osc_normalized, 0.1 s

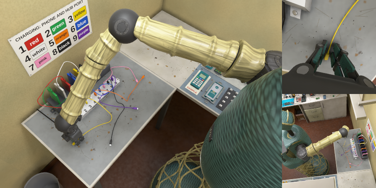R 751 52 20, -2 -6 -100, -94 33 0, 23. Camera 382 350 1117, 11 -52 -84, -94 -32 7

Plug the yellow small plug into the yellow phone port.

[0.001, 0.002, -0.001, 0.000, 0.000, 0.000, 0.84]
